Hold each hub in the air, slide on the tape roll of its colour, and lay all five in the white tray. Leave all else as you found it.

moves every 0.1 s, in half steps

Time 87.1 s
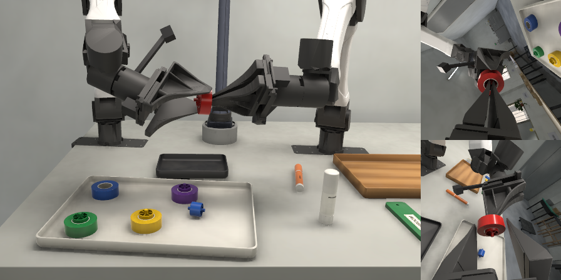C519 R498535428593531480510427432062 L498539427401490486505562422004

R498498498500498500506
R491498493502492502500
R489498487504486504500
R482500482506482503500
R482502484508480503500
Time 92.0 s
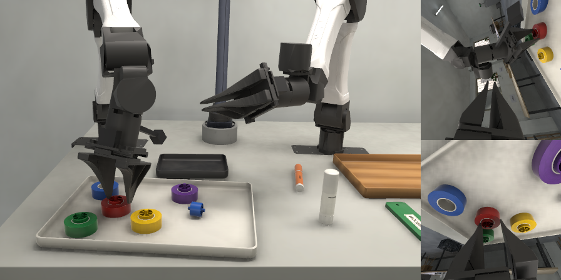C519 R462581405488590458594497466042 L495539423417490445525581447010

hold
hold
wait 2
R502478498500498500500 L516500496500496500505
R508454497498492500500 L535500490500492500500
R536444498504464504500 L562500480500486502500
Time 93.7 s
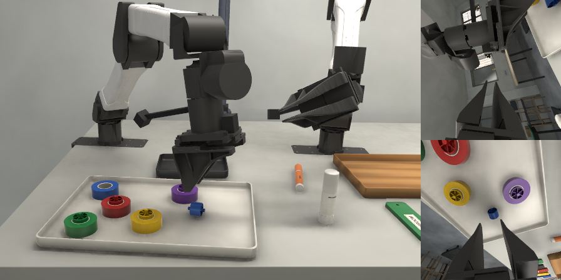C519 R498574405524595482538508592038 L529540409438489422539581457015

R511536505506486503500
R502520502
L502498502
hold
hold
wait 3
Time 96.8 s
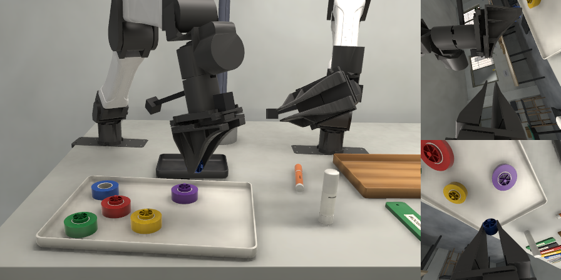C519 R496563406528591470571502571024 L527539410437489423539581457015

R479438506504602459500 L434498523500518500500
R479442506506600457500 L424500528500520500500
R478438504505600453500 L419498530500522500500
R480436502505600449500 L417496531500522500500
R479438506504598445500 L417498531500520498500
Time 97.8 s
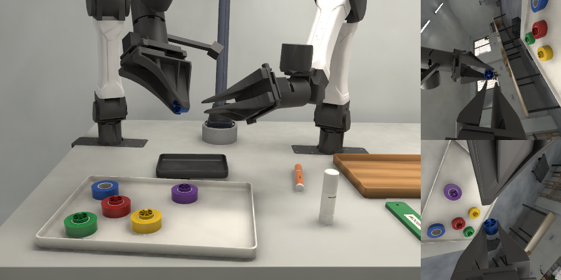C519 R490537412522576438545436438024 L495539422418489444525582448015

R524494522
R515500512 L496500498
R508496503498500498500
R504492500
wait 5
L494500499500502500500
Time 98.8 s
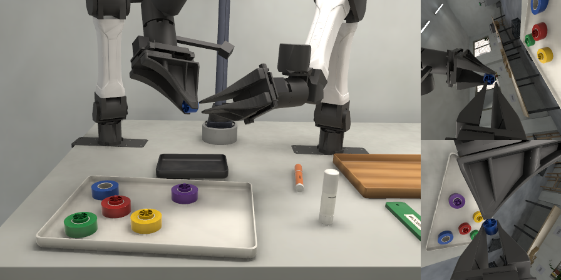C519 R493537415522575438540435435024 L495539423418489444525582448015

L488498497
L483498494
L483496490
L487498489
L489500493
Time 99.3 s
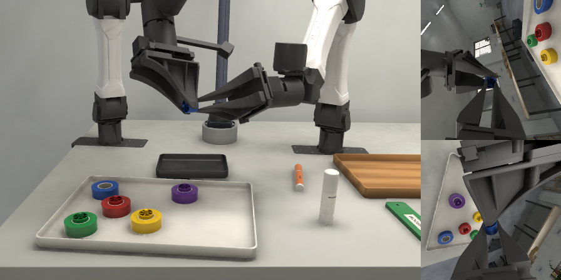C519 R493537415522575438540435435024 L492538421417489445524582447015

hold
hold
L496502498
L496502498500500500485
hold
hold
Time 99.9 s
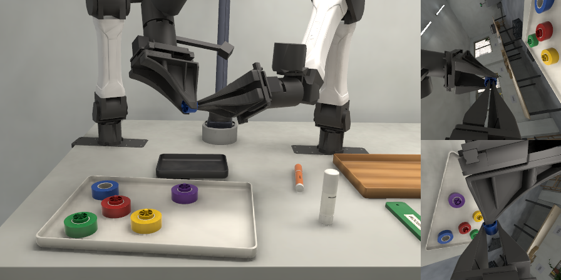C519 R493537415521575438540435435024 L492538421417489445524582447005

hold
hold
hold
R504492502498500496520
hold
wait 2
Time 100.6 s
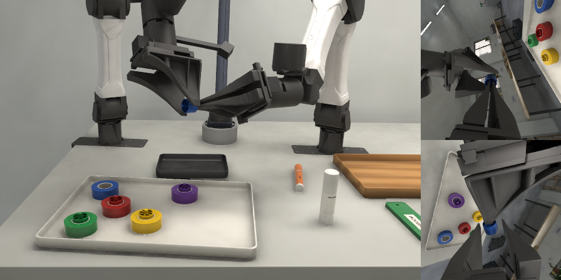C519 R493537415521575437539435435044 L492538421417489445524582447004

R495494494498498498523
R482494484498498500500
R460504478497496506500 L502502502500502498500
R427520477498492516500 L513500509498504498500
R409544493499484530500 L520498516492512497500
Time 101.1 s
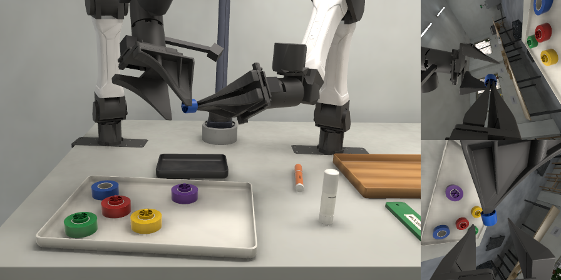C519 R485538411519575437545436437067 L492539421416489447524581447004

R407566514502476542500 L522498518483522494500
R413578529505470548500 L518498516477532490500
R413582533507466550500 L514496517473538489500
R413584533511466547500 L509496513475538491500
R417588533517466545500 L509498509479534492500
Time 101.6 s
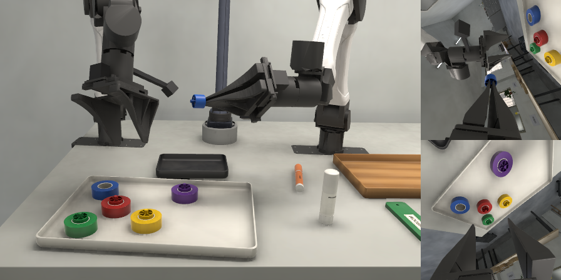C519 R463558418503584445580465451067 L496538426405489472513569428004

R429586529516470539500 L507502507483526494500
R446582522513476529500 L504502504487516495500
R467570513510486517500 L502502502494510497500
R483552506
R492532501
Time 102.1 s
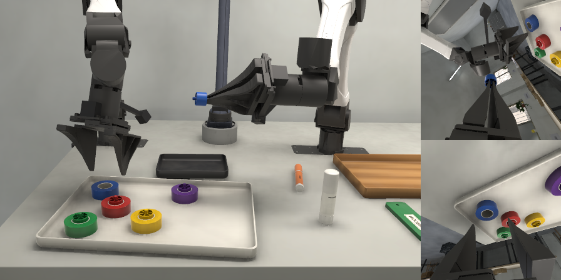C519 R452575422494588453592487464067 L498538427401490487504561421004

L500502498500500500500
hold
hold
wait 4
R494512501
R490522501502502502500
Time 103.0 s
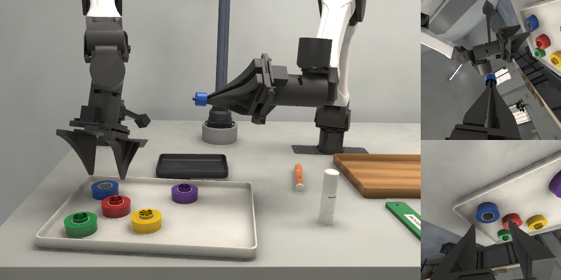C519 R451577422494588453592487464067 L497538427401490487504561421004

R492534503
R496542502
R496536500
R496526498
hold
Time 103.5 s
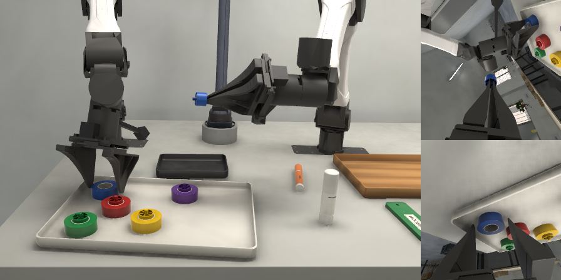C519 R450584423493588454592488463067 L497538427401490487504561421004

R498508500
hold
R496506500500502500460
R496506500500502500460
R496504500502500502460
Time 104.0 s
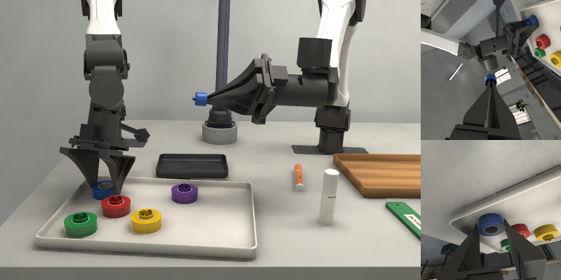C519 R450585423493588453592487463051 L497538427401490487504561421004

R498504500502500502490
R498504500500500500490
R496502500500502500490
R498504502
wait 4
R498480498500500500500
R501454494496502496500
R509418493492506485500
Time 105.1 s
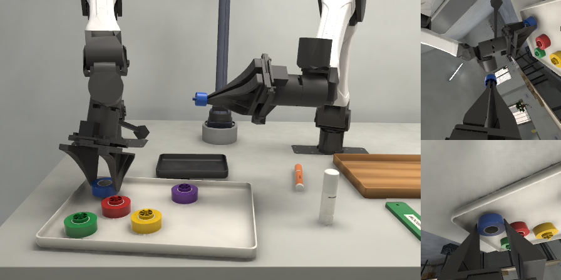C519 R450582422493588454592487463051 L497538427401490487504561421004

R521392494491510469500
R538386496490514445500
R552396499492518424500
R559412506499518416500
R565420509507514415500
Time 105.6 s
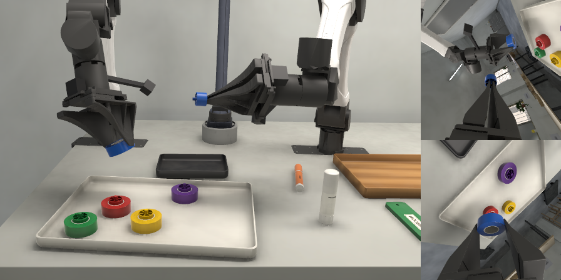C519 R460558422529581449570445453051 L497538427401490487504561421004

R567420507513508414500
R564416501517502416500
R565416503524494419500
R569424509529486427500
R571438511528484441500
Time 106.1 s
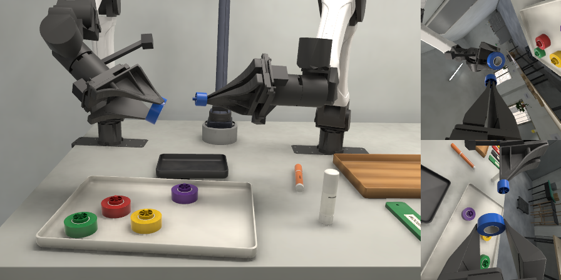C519 R475541424573555460526423441051 L497538427401490487504561421004

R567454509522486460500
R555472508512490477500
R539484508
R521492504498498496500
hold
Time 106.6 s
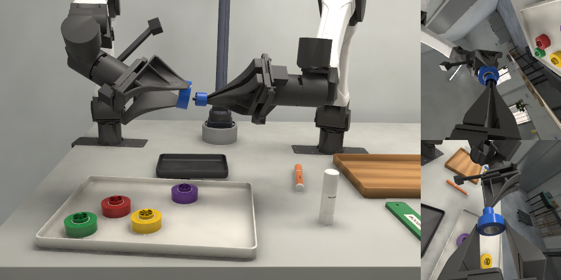C519 R488533426588539473512427433051 L498538427401490487504561421004

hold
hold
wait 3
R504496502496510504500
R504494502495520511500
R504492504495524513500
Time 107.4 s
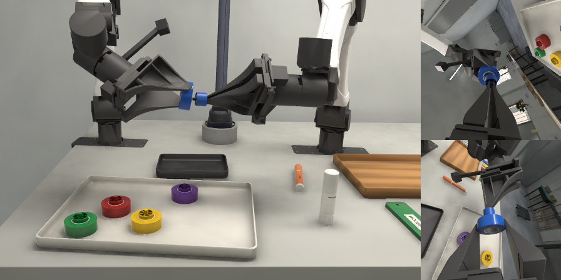C519 R489533426585542467510426433051 L497538427401490487504561421004

R504494502495520509500
R502496500496512504500
hold
hold
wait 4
R508490503
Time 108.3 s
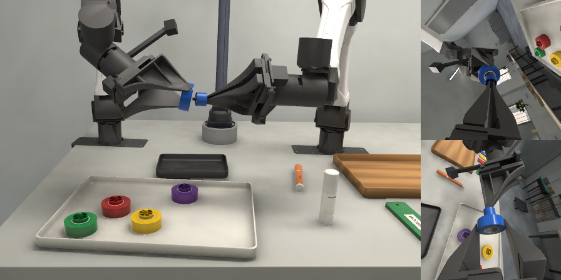C519 R489533426579545459507426433051 L497538427401490487504561421004

R514486503496502500500
R514490501
R510494499498500500500
R508500497
R507504493500498498500
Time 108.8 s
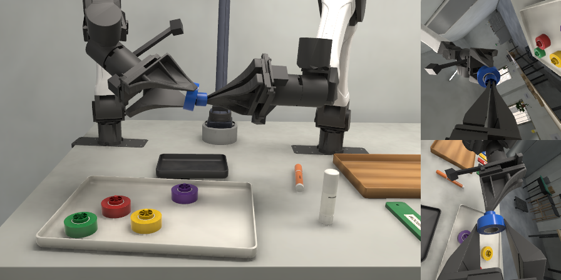C519 R492533427578546458507426433051 L497538427401490487504561421004

R505506491500496496500
R503508494501494494500
R504504498501488492500
R504504500501484488500
R506502501503482486500
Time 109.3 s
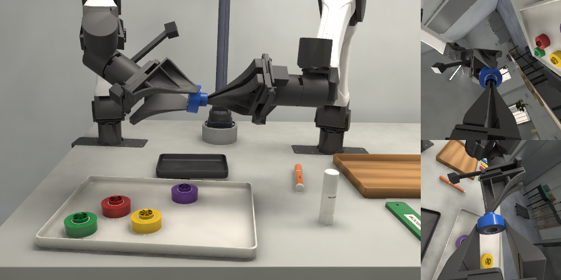C519 R492534426585540466508426433051 L498538427401490487504561421004

R508502503503482486500
R513502507503484488500
R515502509503490490500
R514500503502494498500
R516498500500496504500
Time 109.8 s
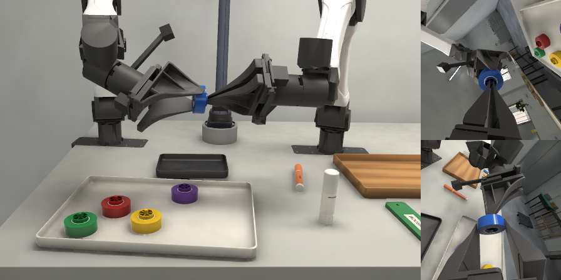C519 R495535427590535475509427432051 L498538427401490487504561421004

R516496502498500504500
R513494505498504500500
R507494505498504498500
hold
hold
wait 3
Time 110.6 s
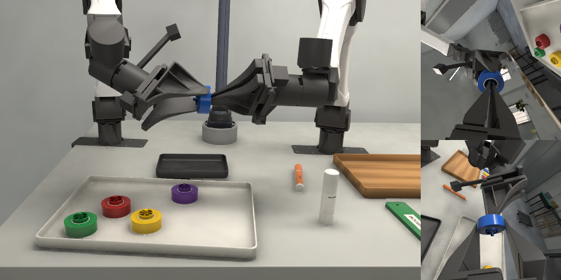C519 R497535428589536473509427432051 L498538427401490487504562421004

R502496504498500500511
hold
hold
hold
R498498500500496500506
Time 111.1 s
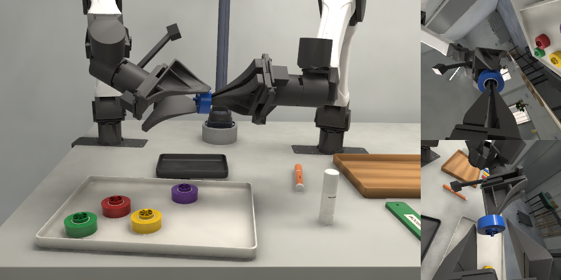C519 R497534428589536472509427432068 L498538427401490487504562421004

R493500495502488502500
R489500491506478501500
R482502486510472501500
R481504488512472499500
R485502491512478495500
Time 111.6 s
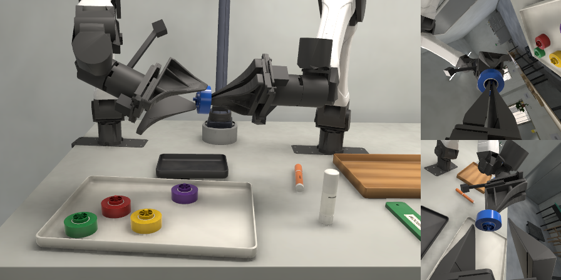C519 R494535426592537493522431431068 L498539427401490487504562421004

R491498495508488495500
R496498496
hold
hold
R498502496502500500481
hold
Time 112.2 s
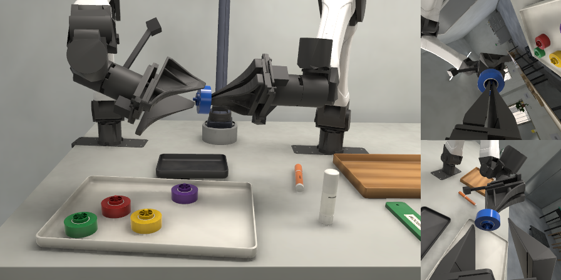C519 R493535425593536497524432431059 L498538427401490487504562421004

hold
R500500498
R502500500
R504500502
R504500502500500500486
R504500504
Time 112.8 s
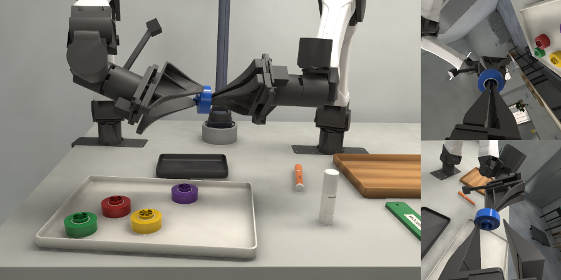C519 R494535425593536497524432430042 L498539427401490487504562421004

hold
hold
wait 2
L500502500500500500510
L500502500500500500506
L500502500
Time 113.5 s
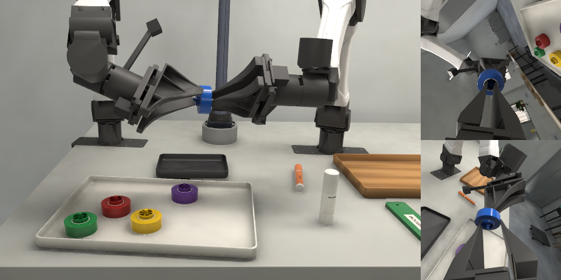C519 R494535425593536497524432430038 L498538427401490486505561421010

hold
R492498501 L508502499
R475498494498500500500 L518500502
R453506491491504513500 L534500499500498500500
R428522487478512536500 L555502486500490500500
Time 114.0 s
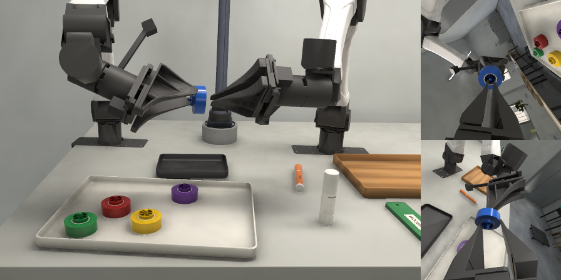C519 R489536425592539495526432432038 L501539427401490486505562422010

R421540492468516558500 L568502473498484500500
R430552499465514568500 L571500467498482500500
R438558500465508574500 L565500463498482500500
R431562497468506578500 L557500466500484500500
R432562499472502581500 L544500475500488500500
